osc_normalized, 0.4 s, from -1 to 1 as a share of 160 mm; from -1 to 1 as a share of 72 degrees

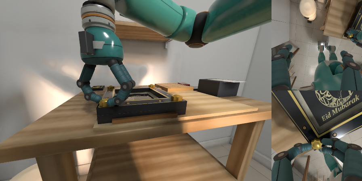R 386 -43 850, -1 0 -100, -61 -79 0, 24, tips 0 -21 130, 12 19 131, -12 20 131. L 359 192 1070, 0 0 -100, 0 -100 0, 126, tips 0 75 145, 12 -74 147, -12 -74 147. Base. Camera 178 -34 925, 91 -36 -22, -37 -93 0

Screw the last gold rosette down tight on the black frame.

[-0.001, -0.001, 0.001, 0.000, 0.000, -0.091, 0.68, 0.000, -0.029, -0.004, 0.000, -0.008, 0.000, 0.000, -0.035, 0.000, 0.000, 0.000, 0.000, 0.000, 0.000, 0.000, -1.00, 0.000, 0.000, 0.000, 0.000, 0.000, 0.000, 0.000, 0.000, 0.000, 0.000, 0.000, 0.000]
